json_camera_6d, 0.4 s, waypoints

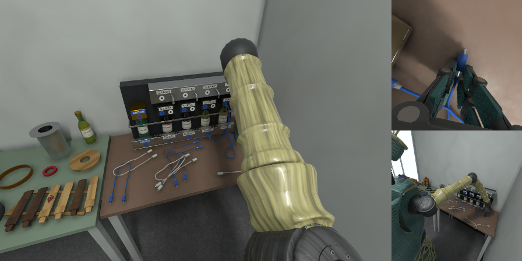R 287 50 1146, 8 76 64, 55 50 -67, 14. Base. Head -42 37. Camera 761, 0 -80 -60
{"arm": {"position": [0.287, 0.050, 1.146], "rotation": [0.831, -0.404, 0.383, 0.551, 0.503, -0.666], "gripper": 0.014}, "base": [0.000, 0.000, 0.000], "head": [-0.734, 0.646]}

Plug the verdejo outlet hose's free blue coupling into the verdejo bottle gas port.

{"arm": {"position": [0.317, 0.090, 1.002], "rotation": [0.684, -0.510, 0.522, 0.726, 0.411, -0.551], "gripper": 0.000}, "base": [0.000, 0.000, 0.000], "head": [-0.732, 0.646]}
